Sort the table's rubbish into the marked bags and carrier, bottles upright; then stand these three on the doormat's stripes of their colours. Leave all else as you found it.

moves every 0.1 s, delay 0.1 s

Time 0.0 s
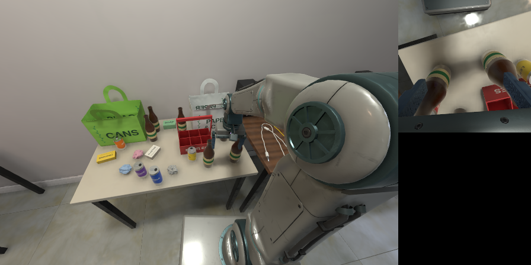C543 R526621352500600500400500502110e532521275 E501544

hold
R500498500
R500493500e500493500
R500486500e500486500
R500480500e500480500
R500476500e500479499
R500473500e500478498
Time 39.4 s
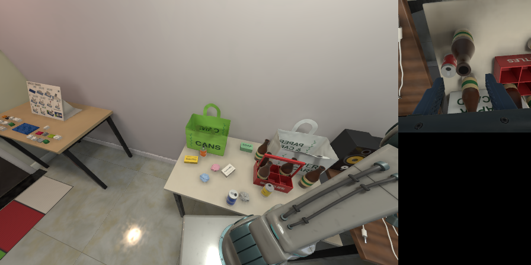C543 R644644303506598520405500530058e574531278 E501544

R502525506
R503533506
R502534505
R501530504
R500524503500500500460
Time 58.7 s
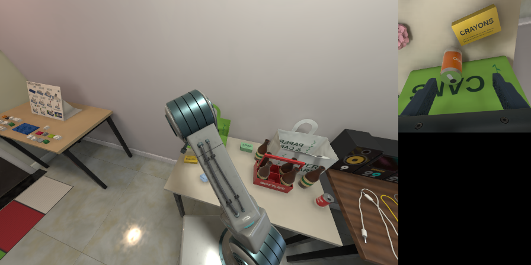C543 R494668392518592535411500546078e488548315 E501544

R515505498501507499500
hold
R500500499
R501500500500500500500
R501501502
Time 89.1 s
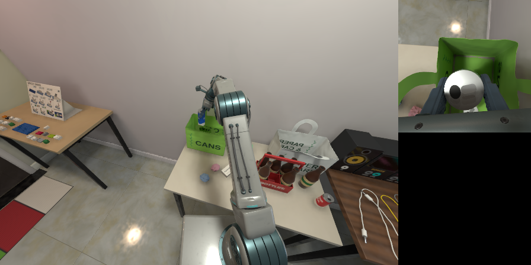C543 R493634431460591508518500598045e517561341 E501544

R474550515500507500500
R482555511501504500500
R490557506501502500500e490527512
R496558502500502500500
R499558500500502500500
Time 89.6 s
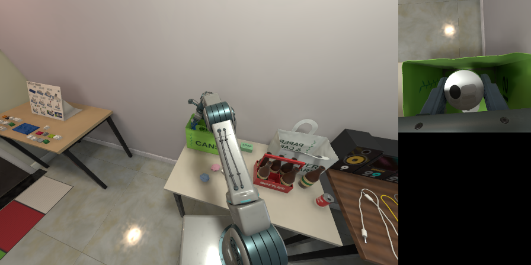C543 R485661437461591510526500597045e511576348 E501544

R500555500
R501544500501502500500
R501531500
R500516499
hold
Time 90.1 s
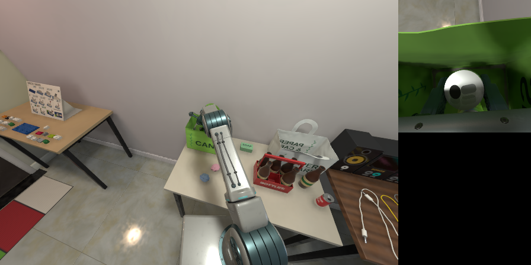C543 R485681437461591512529499596045e511586352 E501544

R500500500
hold
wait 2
R500498500500500500518
R500495500
R500483500
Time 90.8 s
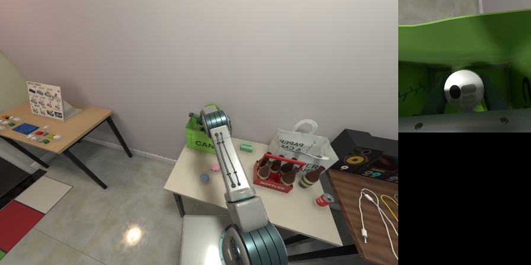C543 R485681437461591512529499596060e511585352 E501544

R500470499
R502456499
R505449499500500499500
R515448498499500498500
R525452495499500497500
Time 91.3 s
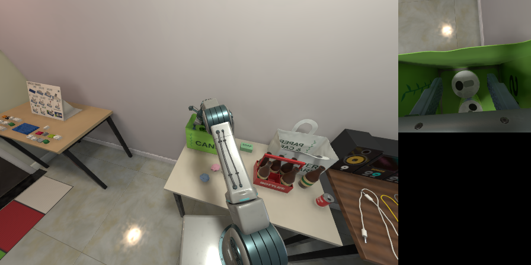C543 R486662436462592512528499596063e512573347 E501544

R539462492498500496500
R547471490498500495500
R553481489498501494500
R555487489498501494500
R556491488498500494500
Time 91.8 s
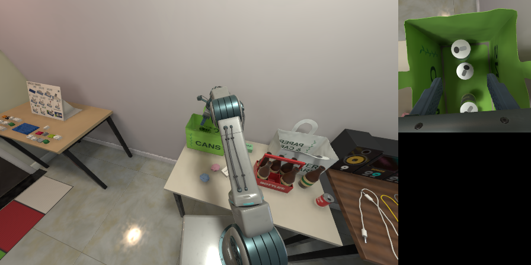C543 R508646432470595510529499596063e519562342 E501544

R557494489498500495500
R557496489498500495500e515494498
R557499489498501495522
R556503489498501495500
R556509489498500495500
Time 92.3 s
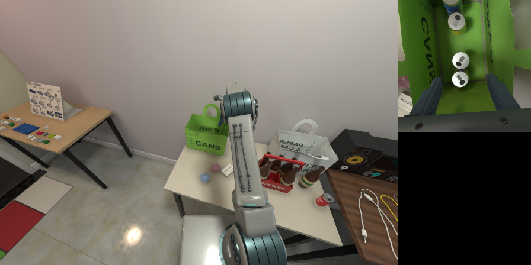C543 R537644426478597507530500595085e528560341 E501544

R554518489498500494500
R549527490498500494500
R543535491498501494500
R541541492498501494500
R538543493498500494500
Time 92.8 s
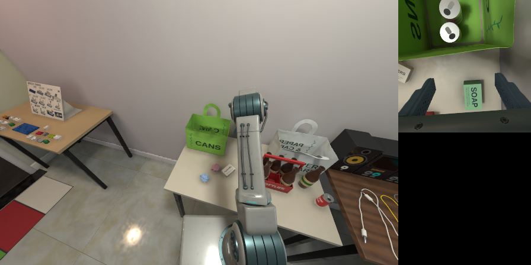C543 R562656421488599504531500595085e536565345 E501544

R537543493498500494500
R537543493499500494500
R536541493499501495500
R531535493499501496500
R523526495499500496500
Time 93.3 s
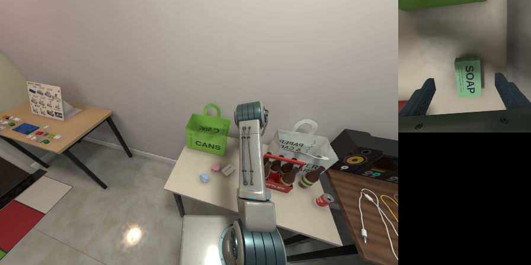C543 R581678417497600501531500595085e543578351 E501544

R513515497
R504505499500500499500
R500500500
hold
hold
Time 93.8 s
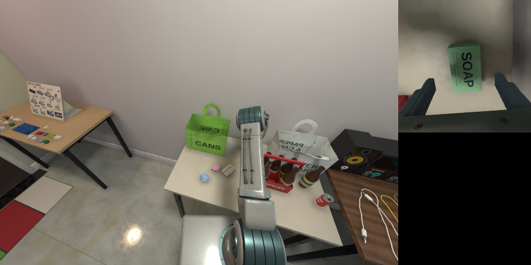C543 R585684416500600500531500595085e545580352 E501544

hold
R500512501
R501524502
R501533502
R501532501
R500529499
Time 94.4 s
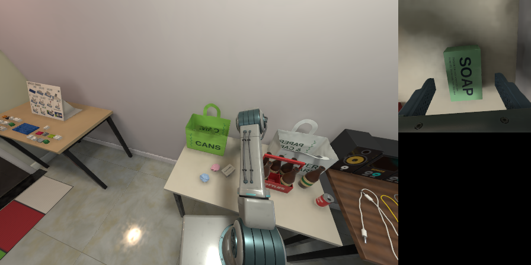C543 R585693417500600500531500595085e546588355 E501544

R500523500500500500463
R500514500
R500506500
hold
hold
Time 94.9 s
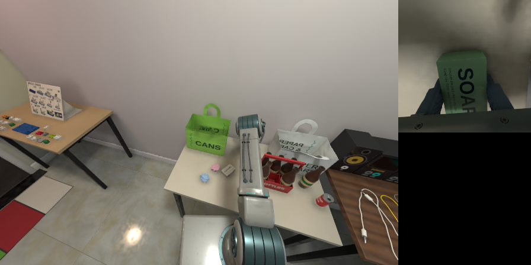C543 R585701417500600500531500595052e547593356 E501544

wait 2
R500486500
R500468500
R500450501
R500444500
R503441499
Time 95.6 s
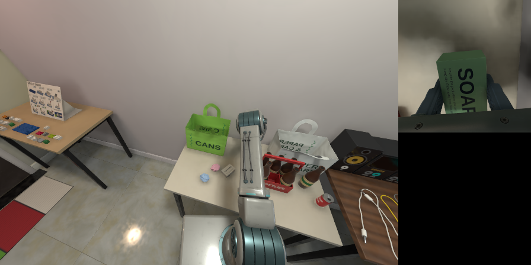C543 R585687417500600500531500595052e545581353 E501544

R507441497
R514444493
R522447489
R531453484
R538459481500499500500
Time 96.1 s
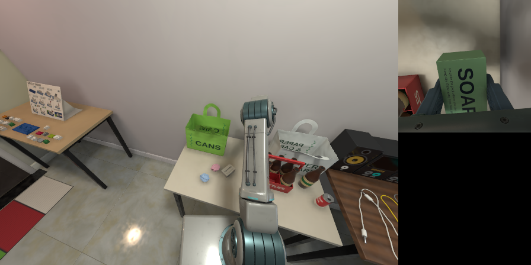C543 R592659413500600500531500595052e548567345 E501544

R542465479e518488488
R545469478
R547474475
R549480472
R550488470
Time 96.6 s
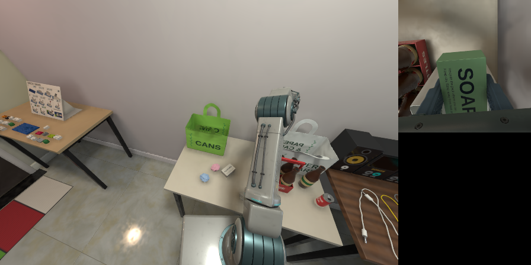C543 R614642402500600500531500595052e558561338 E501544

R550495471500499500500
R551505473
R551514476
R551523480
R549529483
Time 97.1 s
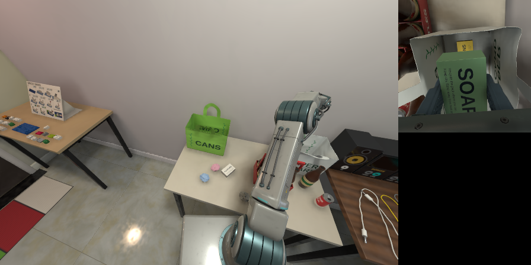C543 R640643388500600500530500596052e575567335 E501544

R545535486
R539541487
R530548490
R521554493
R511557497500499499500
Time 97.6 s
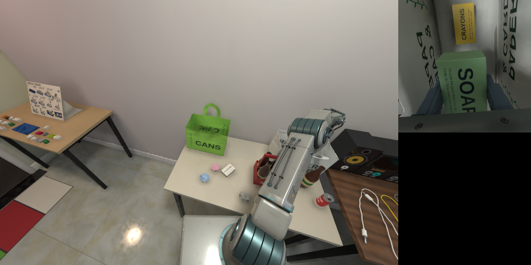C543 R660664381500600500530500596052e590585334 E501544

R504558499
R500558500
R499556500
R500545500
R500531500
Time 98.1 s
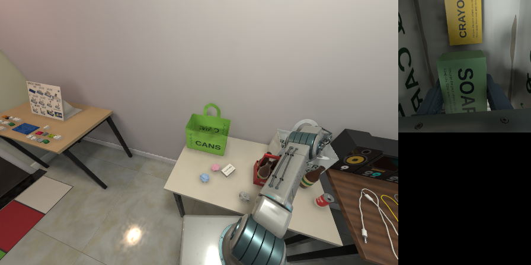C543 R662693381500600500529500596052e594602336 E501544

R500515499
R500505500
hold
hold
R500499500500500500518
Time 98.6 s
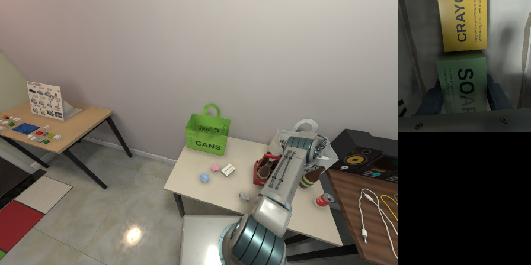C543 R662699381500600500529500596052e595605336 E501544

R499496500
R500484501500499500500
R500470501
R500456500500498500500
R500448499500497500500
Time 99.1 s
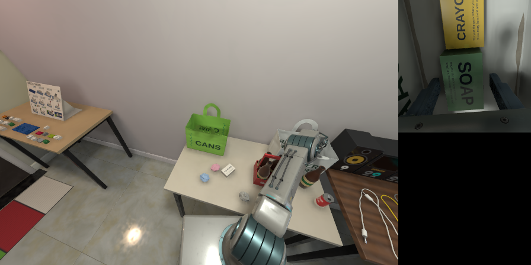C543 R662691381500600500528500596070e593598336 E501544

R501444500500496499500
R500443500500497499500
R500444500499497500500
R501444499499496500500e494478495
R505447493500494499500e497477493
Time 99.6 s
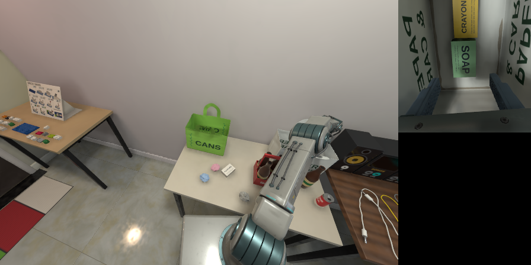C543 R662663381501600500522500598070e590582333 E501544

R509449485500491499500e498476488
R516458473500486498500
R521468465500483498500
R521479459500482497500
R517486457500482497500
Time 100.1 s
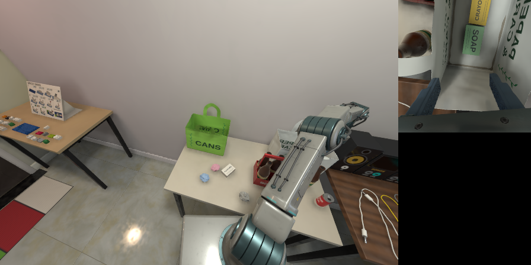C543 R669641369505600501500499600070e591570324 E501544

R512493455500481497500
R509498453500481497489
R507501452501481497500
R505502452501481497500
R502504457501481497500
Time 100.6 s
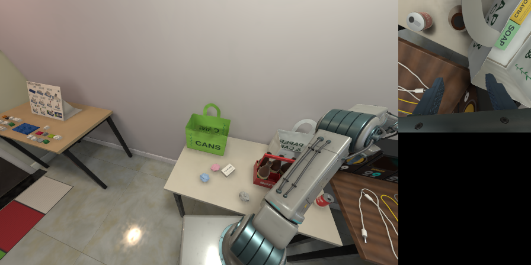C543 R675639346510599504468499595059e590556312 E501544

R497507463501481498500
R491510471501481498500
R485513477501481497500
R477517486501481497500
R471521492502481498500
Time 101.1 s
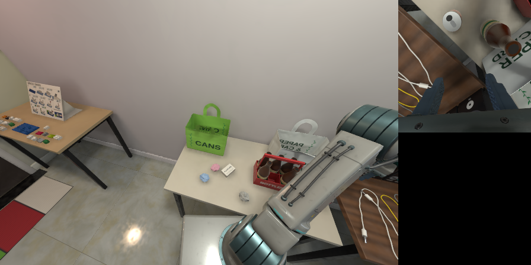C543 R671644330512599510438500578059e587547301 E501544

R465525500502481499500
R463526506502482498500
R466523509502485498500
R474517507501488499500
R486509503
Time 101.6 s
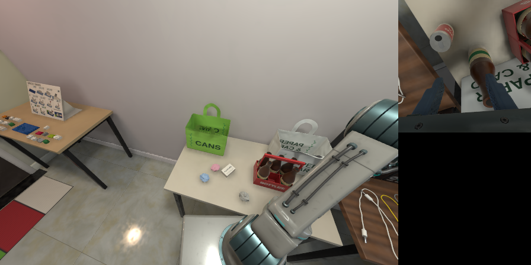C543 R654656331512598517417500556059e584542297 E501544

R495504501500498500500
hold
R500500500
R501500502
R504503511
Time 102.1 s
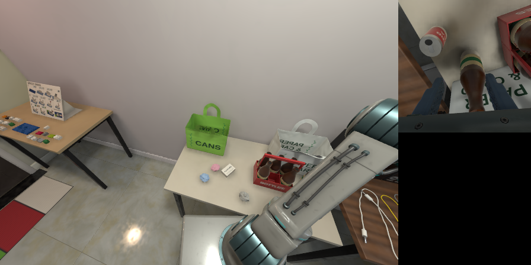C543 R651658332511598517415500553059e584542297 E501544

R507506520
R509508527
R509509528
R508508524
R506507519501500500460
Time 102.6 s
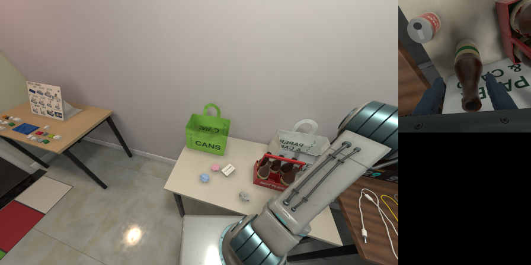C543 R655661343511598517415500553059e588549305 E501544

R503504511501500500460
R501502505500500500460
R501500502500500500488
hold
R500500500
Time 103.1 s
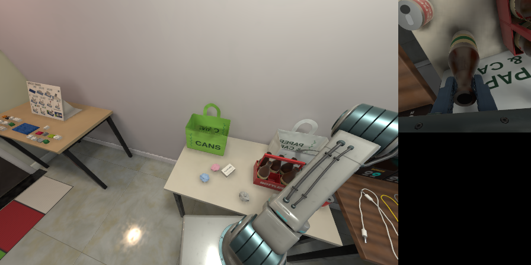C543 R657663347511598518415500553026e589551306 E501544

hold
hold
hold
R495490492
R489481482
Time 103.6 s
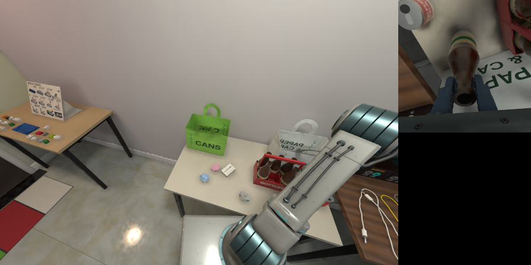C543 R656663347511598518415500553026e588550305 E501544

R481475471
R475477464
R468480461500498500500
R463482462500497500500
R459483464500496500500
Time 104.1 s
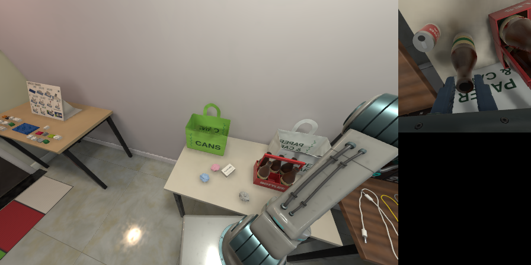C543 R644652331511598519414500552027e575535292 E501544

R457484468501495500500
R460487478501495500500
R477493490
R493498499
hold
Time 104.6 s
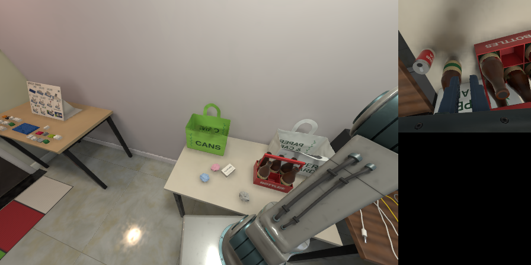C543 R628645319511597521411500546014e564527283 E501544

hold
hold
R512499509500497500500
R526497518499494500540
R539497528499491500540
